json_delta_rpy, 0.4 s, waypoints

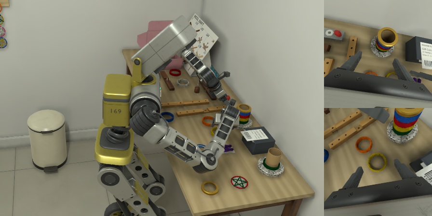R 445 126 857, 5 62 -78, 100 -9 -1, 90. L 480 270 908, 62 12 -78, 20 -98 0, 90. Base. Camera 16 -1391 1947, 7 83 -55, 100 -2 8

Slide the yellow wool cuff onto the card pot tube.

{"right": {"position": {"x": -3.3, "y": 30.1, "z": -20.0}, "rotation": {"roll": 0.6, "pitch": -0.4, "yaw": 1.5}}, "left": {"position": {"x": -47.8, "y": 91.2, "z": -10.0}, "rotation": {"roll": 0.0, "pitch": 0.0, "yaw": 9.2}}, "base": {"forward": -0.2, "left": 0.1, "turn_left": 0.0}}
